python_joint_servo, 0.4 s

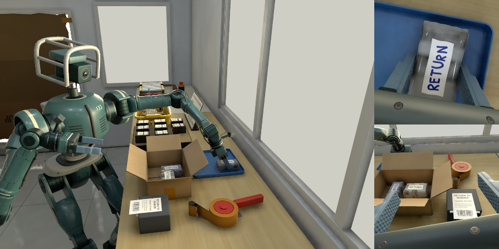R joints 31 39 -1 143 -106 72 -1, 395 -119 292, 59 77 -24, 80 -57 17, 110. L joints 99 54 -118 77 -106 64 77, 581 461 28, 29 33 -90, 73 -69 -2, 56. Torso joints 292. Base. Camera 1164 -539 690, -60 71 -36, 76 64 -1
right.servo_j([0.548, 0.684, -0.019, 2.489, -1.854, 1.257, -0.013])
right.gripper.move(0.110)
left.servo_j([1.733, 0.942, -2.068, 1.338, -1.856, 1.110, 1.337])
left.gripper.move(0.056)
torso.move(0.292)
base.move(0.000, 0.000, 0.000)

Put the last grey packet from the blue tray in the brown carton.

right.servo_j([0.547, 0.684, -0.018, 2.490, -1.853, 1.257, -0.014])
left.servo_j([1.776, 0.960, -2.056, 1.375, -1.851, 1.160, 1.332])
left.gripper.move(0.053)
